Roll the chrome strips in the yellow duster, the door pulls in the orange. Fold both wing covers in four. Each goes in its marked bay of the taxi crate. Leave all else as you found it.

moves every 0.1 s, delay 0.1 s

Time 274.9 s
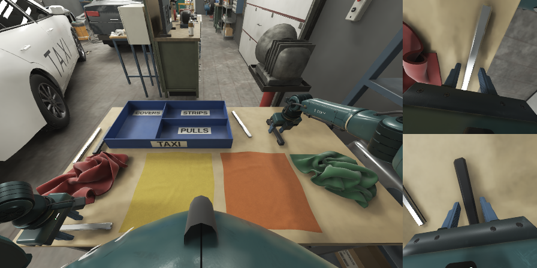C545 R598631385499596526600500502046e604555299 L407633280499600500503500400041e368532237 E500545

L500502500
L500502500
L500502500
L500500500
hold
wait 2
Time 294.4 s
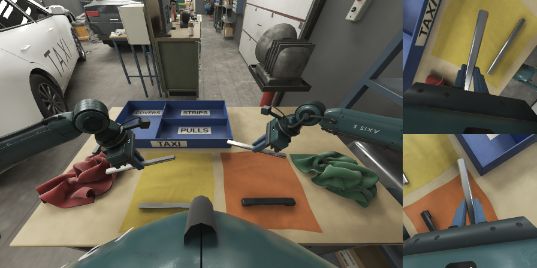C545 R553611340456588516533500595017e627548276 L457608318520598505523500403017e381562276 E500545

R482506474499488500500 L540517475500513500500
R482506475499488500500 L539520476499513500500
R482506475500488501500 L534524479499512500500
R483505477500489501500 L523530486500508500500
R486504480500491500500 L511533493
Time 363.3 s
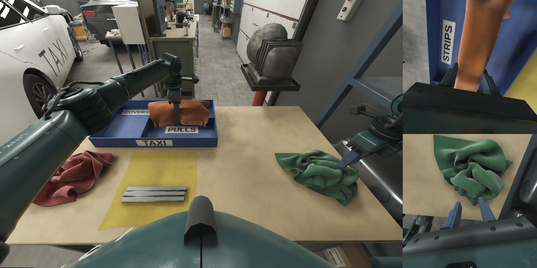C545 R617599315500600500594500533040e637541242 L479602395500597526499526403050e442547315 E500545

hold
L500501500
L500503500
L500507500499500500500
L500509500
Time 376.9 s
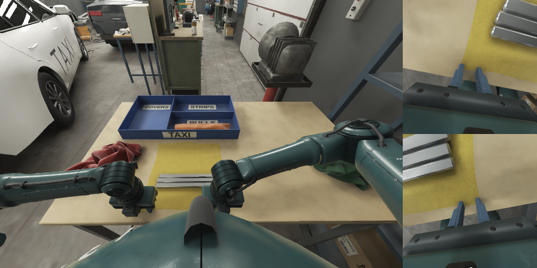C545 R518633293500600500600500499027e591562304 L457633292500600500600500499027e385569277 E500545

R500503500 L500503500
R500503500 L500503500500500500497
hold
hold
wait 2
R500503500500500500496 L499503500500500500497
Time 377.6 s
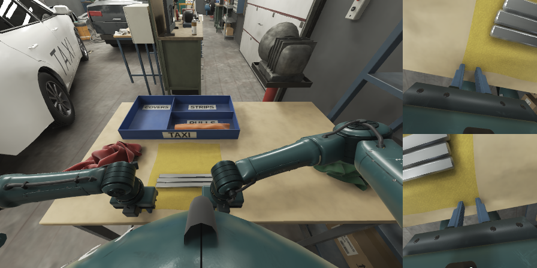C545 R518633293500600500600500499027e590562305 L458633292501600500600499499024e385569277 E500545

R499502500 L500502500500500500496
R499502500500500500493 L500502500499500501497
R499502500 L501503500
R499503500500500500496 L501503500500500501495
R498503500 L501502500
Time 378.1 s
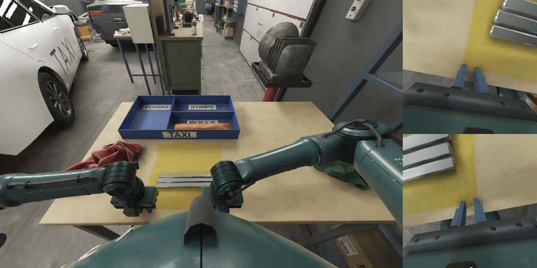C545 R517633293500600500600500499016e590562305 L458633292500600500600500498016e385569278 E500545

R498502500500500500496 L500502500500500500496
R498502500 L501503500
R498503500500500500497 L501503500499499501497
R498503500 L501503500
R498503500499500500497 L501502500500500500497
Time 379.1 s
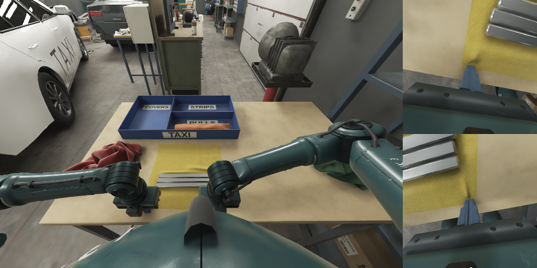C545 R515633293500600500600500499000e588563305 L460633292500600500600500499000e386570279 E500545

R499503500500500500500
L500502500
R500502500
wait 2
R500500501499500500500 L500500500499500500500
R500497502 L500497501498500500500
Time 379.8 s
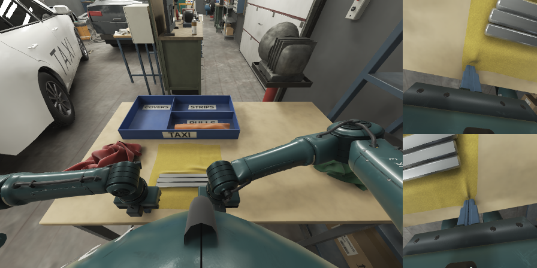C545 R515633293500600500600500499000e588563305 L460633292500600500600500499000e387570279 E500545

R499493503498500500500 L501493503497500500500
R499489503497500500500 L501490503497500500500
R500488503497500500500 L500489502497500500500
R500489503497500500500 L500489503497500500500
R500492503 L500492502
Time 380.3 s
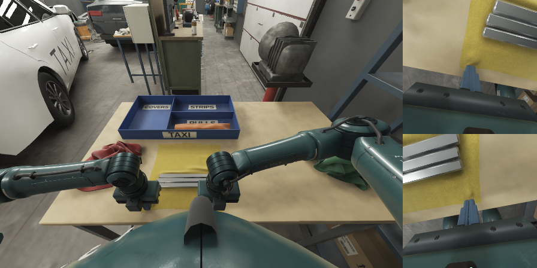C545 R515628295500600495600500499000e589560306 L460628294500600494600500499000e387568281 E500545

R500497501499500500500 L500497501499500500500
L500499500
R500500500
hold
R500500500500500500509 L500500500500500500510
L501500500
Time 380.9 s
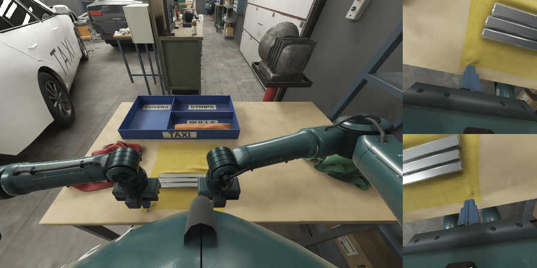C545 R515627295500600494600500499000e589559306 L460627294500600494600500499000e387568281 E500545

R499501500501500500526 L502501500501500500526
R498502500502500500500 L503502501503500500500
R498503499503500500525 L503502501503500500526
R498503499503500500500 L504503501503500500500
R498504499503500500500 L504504501504500500500
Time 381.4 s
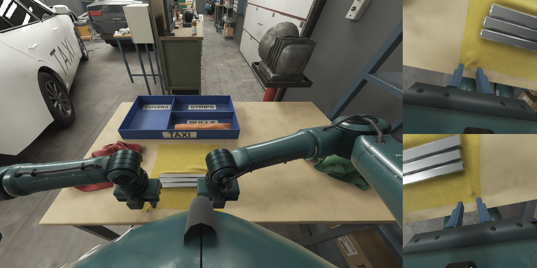C545 R514627295500600497600500499035e588560306 L461628294500600496600500499034e388569282 E500545

R498506500502500500500 L503506500
R499509500 L501509500
R500510500 L500510501
R500508500 L500508500
R500505500 L500505500
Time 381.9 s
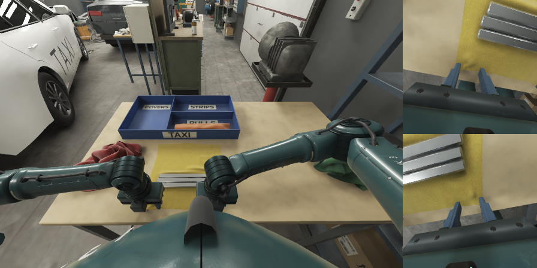C545 R514631295500600500600500499042e587562306 L463631294500600500600500499042e389571282 E500545

hold
hold
hold
R500501500 L500501500
R500502500 L500502500
R500503500 L500503500
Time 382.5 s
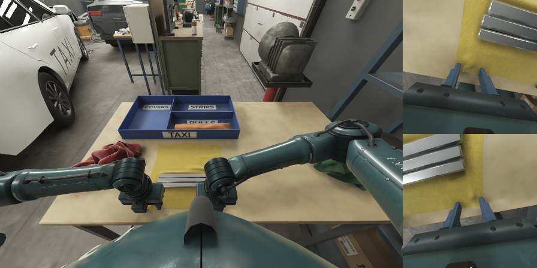C545 R514633295500600500600500499042e587563306 L463633294500600500600500499042e389571281 E500545

R500503500 L500503500
R500503500 L500503500
hold
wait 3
R500503500500500500496 L499502500500500501495
R499502500 L500502500
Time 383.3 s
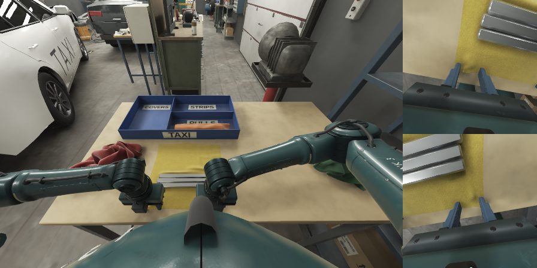C545 R514633295500600500600500499042e587563306 L463633295501600500600499499042e389572281 E500545

R499502500500500500493 L501502500500500500493
R498502500 L501503500
R498502500500500500495 L501503499500500501495
R498503500 L502502499
R498503500500500500495 L501502500499500501495
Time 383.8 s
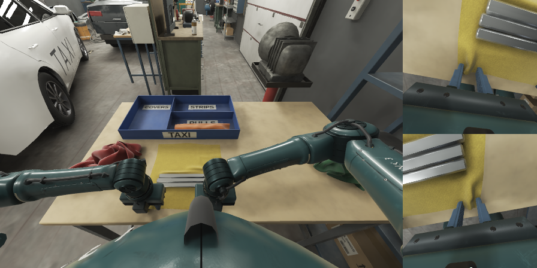C545 R513633295500600500600500499028e586563306 L464633295500600501600500499028e390572282 E500545

L501503500
R498502500500500500495 L501503500500499500495
R498502500 L502503500
R498503500500500500495 L501502500500500501495
R498503500 L501502500
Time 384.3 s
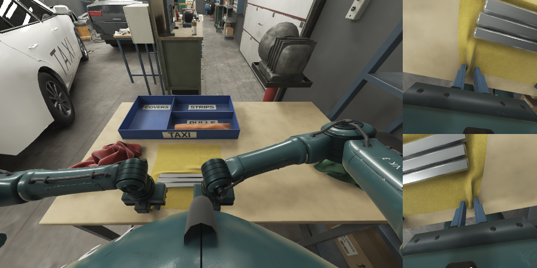C545 R512633295500600500600500499019e585563306 L465633295501600500600499499019e390573282 E500545

R498503500499500500495 L501503500500500500495
R497502500 L502503500
R498503500500500500497 L502503500500500500497
R498503500 L502502500
R498503500 L502502500499500500497
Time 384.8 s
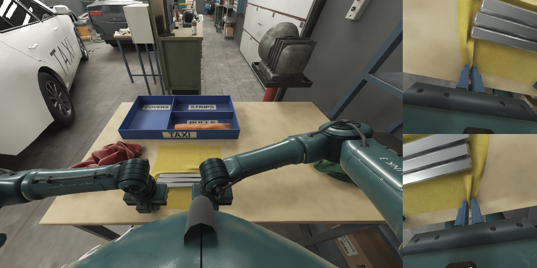C545 R511633295500600500600500499008e584564307 L466633295500600500600500499007e391573283 E500545

R498502500 L502503500
R498502500500500500497 L502503500
R498503500 L502502499
hold
L500503500500500500497
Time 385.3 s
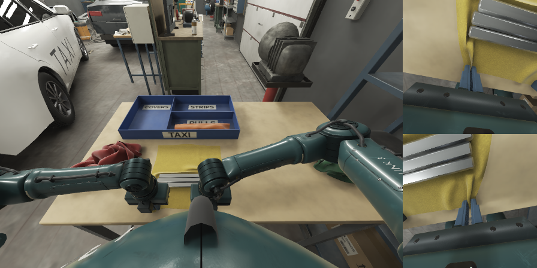C545 R510633295500600500600500499008e583564307 L467633295500600500600500499002e392574284 E500545

L500503500
R500502499
L500502500500500500504
hold
hold
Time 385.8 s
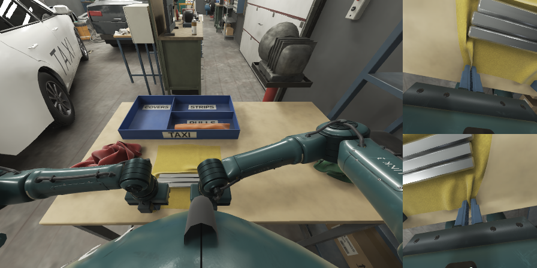C545 R510633295500600500600500499008e583564307 L467633295500600500600500499002e392574284 E500545

hold
R500502500
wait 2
R500500500499500500500 L500500500499500500500
R500497501498500500500 L500497500498500500500
R501492502497500500500 L499492501497500500500
R501488502497500500500 L499487502497500500500
R501485505496500500500 L499485504496499500500
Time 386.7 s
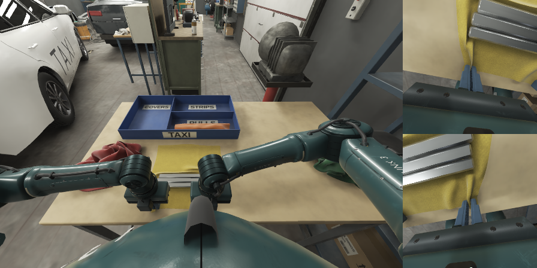C545 R510630295500600497600500499008e583563307 L466631295500600497600500499002e392573284 E500545

R501485507495500499500 L499485506495499500500
R501486509493500499500 L499486508493500501500
R501487509491500500500 L499486509491500500500
R500488511490500500500 L500487511490500500500
R500489512491500500500 L501489512490500500500
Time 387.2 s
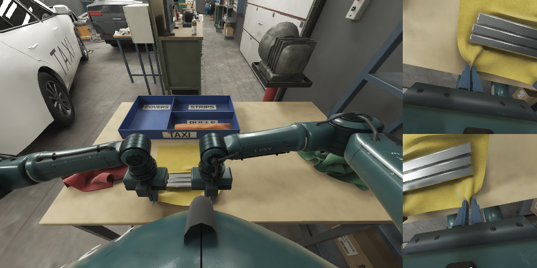C545 R510623299500599485600500499008e585559307 L466623299500599485600500500002e393569288 E500545

R500491514491500500500 L500491514491500500500
R500493515491500500500 L500493514491500499500
R499495515490500500500 L500494515491500500500
R500496515490500500500 L500496515490500500500
R500498516491500500500 L500497515490500500500
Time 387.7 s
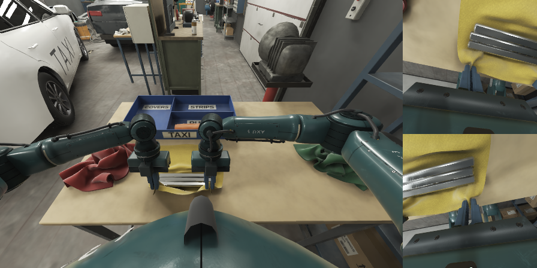C545 R510619307500594467600500499008e584558308 L466619306499595467600500499002e398568293 E500545

R500499516491500500500 L500499515491500500500
R500501515490500500500 L500501515491500500500
R500503515491501500500 L500503515491500500500e513495512
R500505515491500499500 L500504515491500500500e513491513
R500506515491500499500 L500505515491500499500e514490513
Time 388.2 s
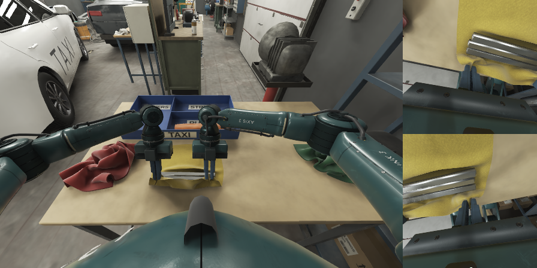C545 R510619316500586449600500499008e576561310 L466620315499586450600501500002e406566300 E500545

R500507514491500500500 L500507513491500499500e516492513
R500508514491500500500 L500508513491500500500e518497512
R500510513492500500500 L500509512492500500500e519500511
R500511512493500500500 L500510512493500500500e519498510
R500510510494500500500 L499510511494500500500e518498509
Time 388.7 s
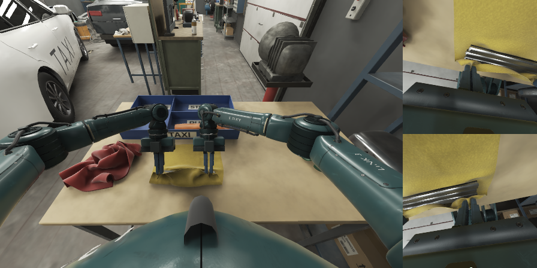C545 R510623323500578437600500499008e568564310 L466624322500578437600500500002e413565304 E500545

R500509508494500500500 L499510508494500500500
R500508506496500500500 L500508505496500500500
R500505504498500499500 L501505503497500500500
R501502502499500499500 L500502502
hold
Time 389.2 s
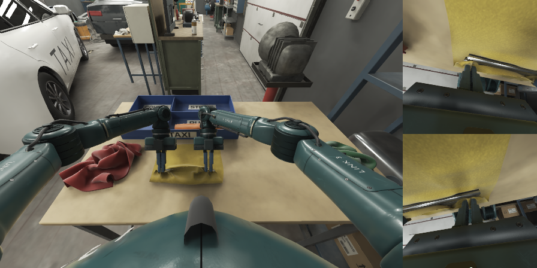C545 R510627326500572431600500499008e558566310 L466628325500572431600500500002e421565307 E500545

hold
hold
R501501503 L499501503
R502501507 L498501506
R502501508500500501500 L498501508
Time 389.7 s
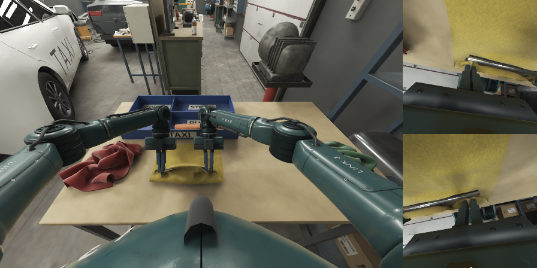C545 R511627328500572430600499499008e556566310 L466628327500572431600500500002e423566308 E500545

R502501507 L498501507500501500500
R501501504 L499501504
hold
hold
hold
R501500500501500500500 L498500501500500500510
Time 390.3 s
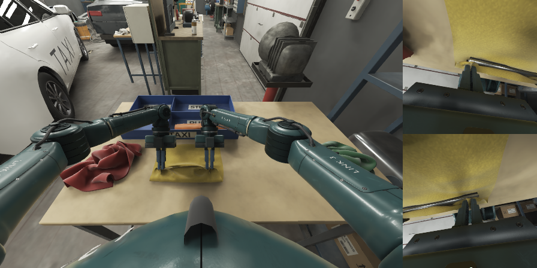C545 R512628330499572430600500499008e554566309 L465628329499572431600500499002e425566308 E500545

R503500500501500500513 L496500501501500500518
R506500501502500500500 L495500500
R507499500503500500527 L494499500502499500523
R507499500503500500500 L492499500503499500500
R507499501503500500511 L492499501504500499511
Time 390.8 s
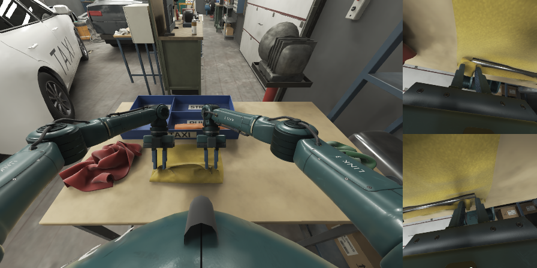C545 R514627329499574433600500499034e560565310 L463628329499574432600500499033e421565307 E500545

R506497505507500500500 L494498505507500500500
R503496508511500500500 L497496508511500500500
R501495510513500500500 L499494510513500500500
R500494511513500500500 L500493511513500500500
R500492513513500500500 L501492513513500500500
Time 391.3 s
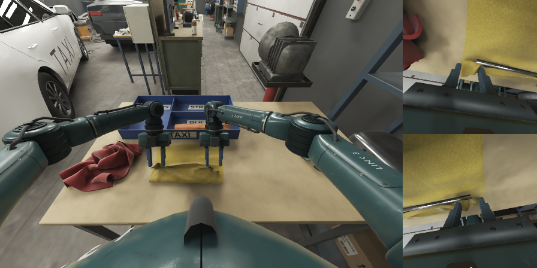C545 R516626333500583445600500499040e567562311 L461627332500583444600500499040e415562306 E500545

R499491514513500500500 L500491514513500500500
R498490514513500500500 L501490514513500500500
R498489514513500500500 L501490514513500500500
R499489515512500500500 L502489515513500500500
R498489514512500500500 L501488515512499501500
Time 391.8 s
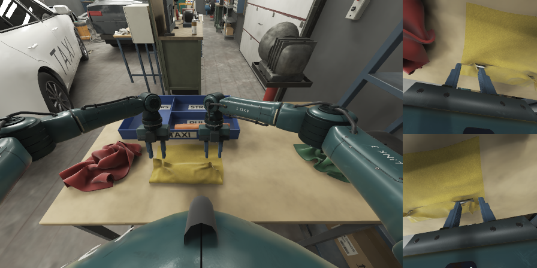C545 R516621340500594467600500499040e573556311 L461622339500594466600499499040e410557305 E500545

R498490513511500500500 L501489513511500501500e494488499
R498490511509500500500 L501490511509500500500
R499493509506500500500 L501493508507500500500
R499495506505500500500 L501496506505500500500
R500498503 L501498504
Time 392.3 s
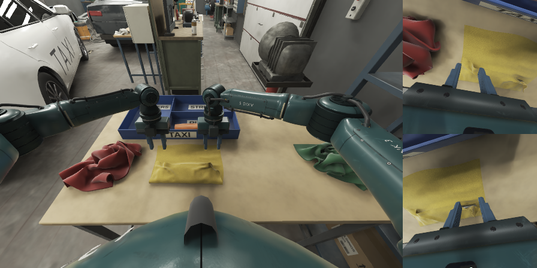C545 R515616346500599484600500499040e575551312 L462616345500599484600500499040e407553304 E500545

R500499501
L500500500
hold
hold
hold
R501503504501500500500 L500503504501500500500
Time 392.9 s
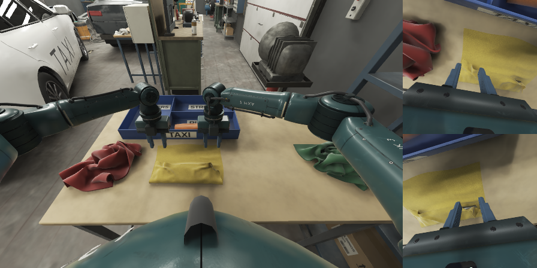C545 R515615347500599486600500499040e576551312 L462616346500599486600500499040e407552304 E500545

R502506508502500500500 L500506508503500500500
R503510512504499500500 L500509512504500500500
R503512515505499500500 L500511515505500500503
R503513517506500501500 L500513517506500500500
R504513518506500501500 L500514517507500500500
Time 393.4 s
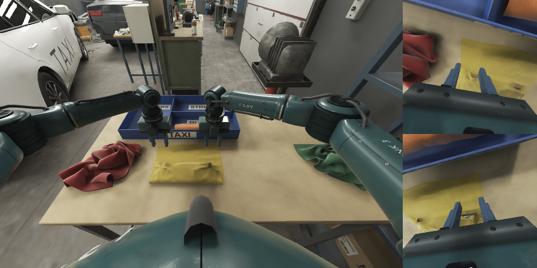C545 R516619353500600492600500500040e575552312 L462620352500600492600500499043e408554305 E500545

R504514516505500500500 L500514516506500500500
R503516514504500500500 L500515513504500500500
R502518510503500500500 L500518510
R501519506 L500519506501500500500
R500516503 L500516503
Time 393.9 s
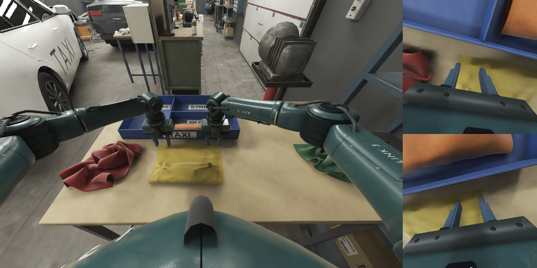C545 R518628360500600500600500499040e573556311 L463629359500600499600500499043e412558306 E500545

R500511502 L500511502
R500506501
L500502500
hold
hold
hold
